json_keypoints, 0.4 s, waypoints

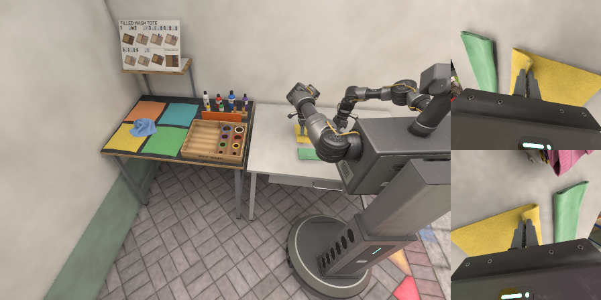R 523 -15 823, -33 16 -93, -93 9 35, 4. L 548 190 823, -37 -7 -93, 93 -13 -35, 4. Base. Camera -506 628 1855, 67 5 -74, 1 -100 -6
{"right": {"points": [562.6, -34.9, 935.1, 534.4, -16.3, 819.4, 512.1, -14.2, 827.6]}, "left": {"points": [592.0, 198.6, 934.9, 559.3, 188.9, 819.2, 537.0, 192.0, 827.7]}, "base": [0.0, 0.0, 0.000]}

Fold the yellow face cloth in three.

{"right": {"points": [567.5, -36.1, 927.7, 535.8, -16.9, 813.0, 515.5, -14.9, 821.1]}, "left": {"points": [597.0, 197.3, 927.8, 560.9, 187.8, 813.2, 540.3, 190.7, 821.7]}}
